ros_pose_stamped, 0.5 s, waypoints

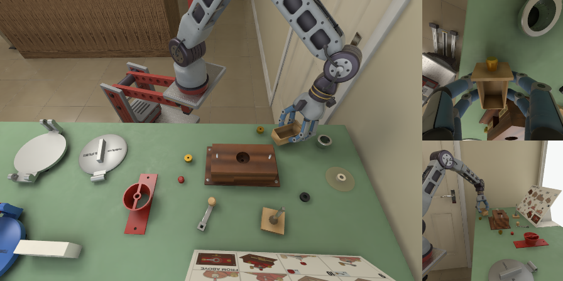R 843 -209 49, -18 -19 -96, 72 -70 0, 43, tips 18 -30 146, 18 30 146, -18 30 146, -18 -30 146. Camera 808 -699 593, -29 50 -81, 89 45 -4
pose: {position: {x: 0.8433, y: -0.2093, z: 0.0490}, orientation: {x: 0.913, y: 0.386, z: -0.123, w: 0.053}}
gripper: {position: 0.0433}
thumb: {thumb_x: 0.0184, thumb_y: -0.0295, thumb_z: 0.1459}
index: {index_x: 0.0184, index_y: 0.0298, index_z: 0.1461}
middle: {middle_x: -0.0184, middle_y: 0.0298, middle_z: 0.1459}
ring: {ring_x: -0.0184, ring_y: -0.0296, ring_z: 0.1460}

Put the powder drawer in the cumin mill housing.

pose: {position: {x: 0.7687, y: -0.2343, z: 0.0745}, orientation: {x: 0.793, y: 0.599, z: -0.095, w: 0.064}}
gripper: {position: 0.0285}
thumb: {thumb_x: 0.0184, thumb_y: -0.0031, thumb_z: 0.1361}
index: {index_x: 0.0184, index_y: -0.0093, index_z: 0.1292}
middle: {middle_x: -0.0184, middle_y: -0.0083, middle_z: 0.1292}
ring: {ring_x: -0.0184, ring_y: 0.0084, ring_z: 0.1297}
